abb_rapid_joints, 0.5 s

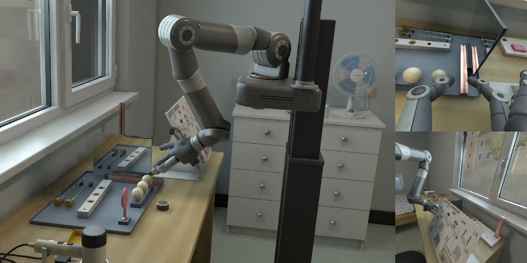R joints -42 77 -5 139 60 -94 140, 438 86 79, 79 -6 -60, -1 -100 9, 28, tips 0 -27 176, 30 124 157, 0 24 178, -30 125 157. Torso joints 903. Base. Camera 86 1724 653, 12 -96 -25, -99 -14 5
MoveAbsJ [-42.2,77.1,-5.0,138.9,60.0,-93.9,139.9], vmax, fine, tool0;
g_MoveTo 27.9;
Set_thumb [0.0,-26.8,175.9];
Set_index [30.3,124.4,156.9];
Set_middle [0.0,24.4,177.8];
Set_ring [-30.3,125.0,156.6];
Set_torso [902.8];
Set_base [0.0,0.0,0.0];

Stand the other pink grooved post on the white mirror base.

MoveAbsJ [-40.0,79.3,-5.7,138.1,56.8,-96.4,144.8], vmax, fine, tool0;
g_MoveTo 28.2;
Set_thumb [0.0,-26.4,175.8];
Set_middle [0.0,25.0,177.8];
Set_ring [-30.3,125.5,156.0];
Set_base [0.1,0.0,0.0];
